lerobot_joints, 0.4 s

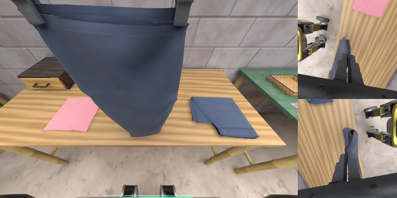R joints 140 22 -92 92 -45 103 -16, 330 -52 1305, 5 0 -100, -100 -1 -5, 5. L joints 143 44 -97 101 -48 110 -27, 330 184 1308, 5 0 -100, 100 1 5, 5. Torso joints 463. Base. Head 0 48. Camera 119 0 1335, 67 0 -74, 0 -100 0
{"right_j1.pos": 139.5, "right_j2.pos": 22.1, "right_j3.pos": -92.5, "right_j4.pos": 91.9, "right_j5.pos": -45.4, "right_j6.pos": 102.6, "right_j7.pos": -16.3, "right_grip.pos": 4, "left_j1.pos": 143.2, "left_j2.pos": 43.8, "left_j3.pos": -96.6, "left_j4.pos": 101.0, "left_j5.pos": -48.1, "left_j6.pos": 109.9, "left_j7.pos": -27.0, "left_grip.pos": 5, "t1.pos": 463.4, "forward.pos": 0.0, "left.pos": 0.0, "turn_left.pos": 0.0, "pan.pos": 0.1, "tilt.pos": 48.1}

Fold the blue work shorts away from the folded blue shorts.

{"right_j1.pos": 139.6, "right_j2.pos": 22.1, "right_j3.pos": -92.4, "right_j4.pos": 91.9, "right_j5.pos": -45.4, "right_j6.pos": 102.7, "right_j7.pos": -16.3, "right_grip.pos": 6, "left_j1.pos": 143.2, "left_j2.pos": 43.8, "left_j3.pos": -96.6, "left_j4.pos": 101.0, "left_j5.pos": -48.0, "left_j6.pos": 109.9, "left_j7.pos": -26.9, "left_grip.pos": 6, "t1.pos": 463.5, "forward.pos": 0.2, "left.pos": -0.1, "turn_left.pos": 0.0, "pan.pos": 0.1, "tilt.pos": 48.1}
